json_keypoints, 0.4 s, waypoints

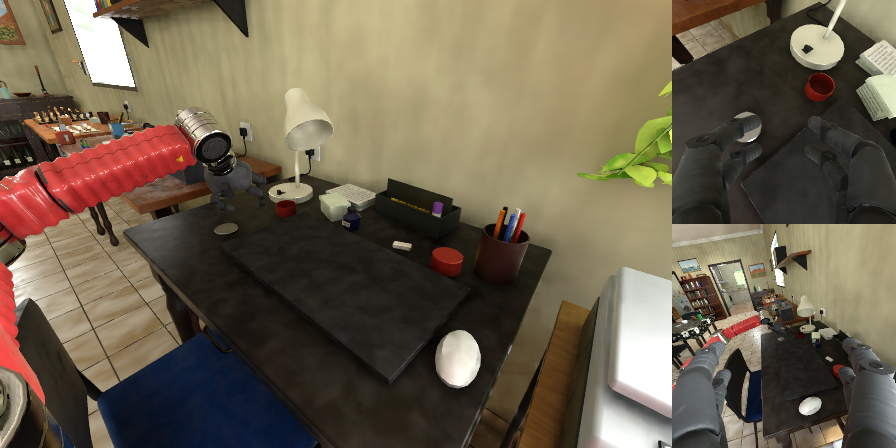R 445 -47 1184, 16 97 -17, 97 -19 -15, 126, tips 18 -74 147, 18 74 147, -18 74 147, -18 -74 147. L 525 679 871, 48 41 -78, 73 -68 8, 52, tips 18 34 147, 18 -34 146, -18 -34 146, -18 34 147. Camera 173 61 1157, 66 59 -47, 67 -75 0
{"right": {"points": [425.8, -163.2, 1204.6, 374.2, -32.9, 1194.8, 516.0, -60.3, 1172.9], "thumb": [18.4, -73.8, 146.7], "index": [18.4, 73.6, 146.7], "middle": [-18.4, 73.6, 146.7], "ring": [-18.4, -73.6, 146.7]}, "left": {"points": [467.9, 629.5, 964.0, 551.1, 654.3, 873.7, 499.0, 703.3, 867.6], "thumb": [18.4, 34.0, 146.6], "index": [18.4, -33.8, 146.3], "middle": [-18.4, -33.8, 146.1], "ring": [-18.4, 33.7, 146.8]}}

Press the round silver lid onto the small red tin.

{"right": {"points": [426.1, -163.3, 1204.4, 374.7, -32.9, 1194.6, 516.5, -60.5, 1172.8]}, "left": {"points": [444.5, 691.9, 915.5, 525.7, 717.3, 823.5, 477.4, 770.5, 823.6], "thumb": [18.4, 34.2, 146.6], "index": [18.4, -33.3, 146.3], "middle": [-18.4, -33.3, 146.1], "ring": [-18.4, 33.3, 146.8]}}
